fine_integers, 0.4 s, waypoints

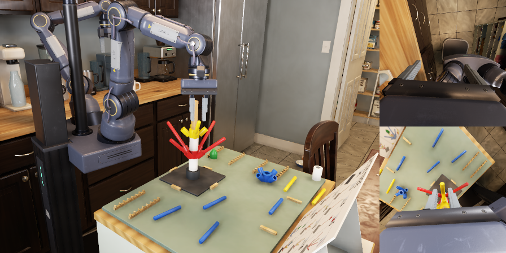R 115 -593 284, -11 -13 -99, -82 58 1, 26. L 250 250 407, 0 0 -100, 0 -100 0, 110. Base. Camera -527 -1265 580, 63 70 -33, 75 -66 2
11522,-59297,28379,13741,-26504,1006,2580,24971,25030,40745,-31404,-2,18,11000,0,0,0

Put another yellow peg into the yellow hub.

11703,-58990,31522,13513,-26870,813,2580,24893,25066,40753,-31401,-1,30,11000,137,-46,0
